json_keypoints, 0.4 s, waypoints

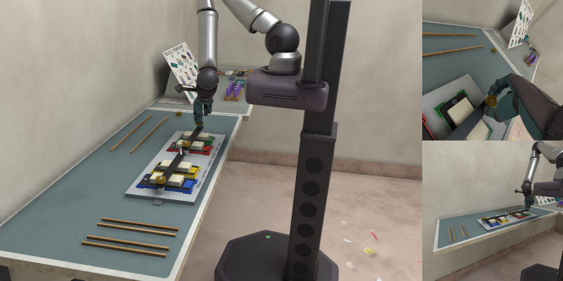R 368 -15 66, 0 0 -100, 49 -87 0, 25, tips 15 26 125, 23 66 126, 7 66 126, -10 41 66, -21 39 60. Base. Camera -136 1280 573, 30 -87 -39, -94 -33 1
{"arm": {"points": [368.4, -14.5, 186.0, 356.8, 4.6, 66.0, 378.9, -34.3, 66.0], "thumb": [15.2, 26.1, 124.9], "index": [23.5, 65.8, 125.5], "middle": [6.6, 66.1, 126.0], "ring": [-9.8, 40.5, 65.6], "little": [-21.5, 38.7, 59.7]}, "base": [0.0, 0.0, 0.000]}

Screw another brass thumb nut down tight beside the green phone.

{"arm": {"points": [368.6, -14.6, 185.8, 361.8, -3.4, 65.8, 374.2, -26.6, 65.8], "thumb": [18.2, 55.1, 114.5], "index": [21.9, 52.4, 121.6], "middle": [5.5, 52.8, 120.5], "ring": [-9.9, 40.5, 62.6], "little": [-20.5, 39.7, 57.1]}, "base": [0.1, 0.0, 0.000]}
